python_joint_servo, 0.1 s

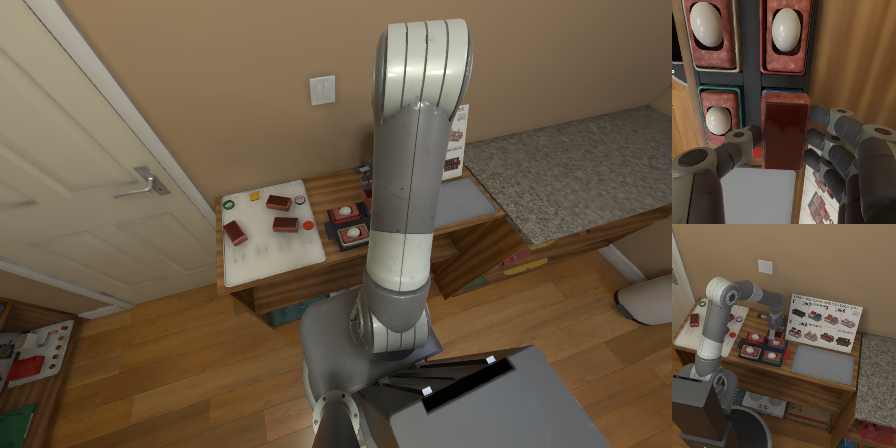R joints 15 25 -13 113 -5 50 -43, 505 -214 114, 0 1 -100, 100 -6 0, 49, tips 0 -37 176, 30 36 178, 0 36 178, -30 36 178. Torso joints 793. Base. Camera 6 132 789, 51 -19 -84, -34 -94 0
arm.servo_j([0.260, 0.442, -0.227, 1.964, -0.080, 0.876, -0.746])
arm.gripper.move(0.049)
arm.move_thumb(0.000, -0.037, 0.176)
arm.move_index(0.030, 0.036, 0.178)
arm.move_middle(0.000, 0.036, 0.178)
arm.move_ring(-0.030, 0.036, 0.178)
torso.move(0.793)
base.move(0.000, 0.000, 0.000)

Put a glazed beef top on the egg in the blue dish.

arm.servo_j([0.282, 0.464, -0.227, 1.967, -0.067, 0.844, -0.762])
arm.gripper.move(0.034)
arm.move_thumb(0.000, -0.030, 0.174)
arm.move_index(0.030, 0.031, 0.177)
arm.move_middle(0.000, 0.032, 0.177)
arm.move_ring(-0.030, 0.031, 0.177)
base.move(0.000, 0.000, 0.001)
